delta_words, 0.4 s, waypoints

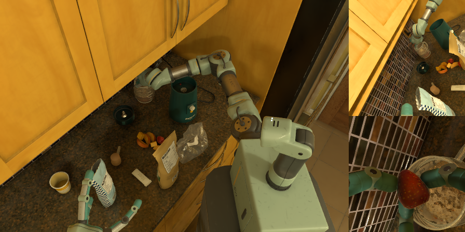R -154 1037 1087, -37 60 71, 36 80 -48, 24, tips 0 -18 131, 22 12 132, -15 8 131. L -162 690 301, 21 7 98, 96 20 -22, 142, tips 0 82 147, 71 -41 147, -71 -41 147. Base. Camera 2105, 1 78 62, 100 -1 0

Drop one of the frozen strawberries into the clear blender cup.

R right 0 open 5t500497500i502501500m498501501 L right 0 tipaway 0 B500500500
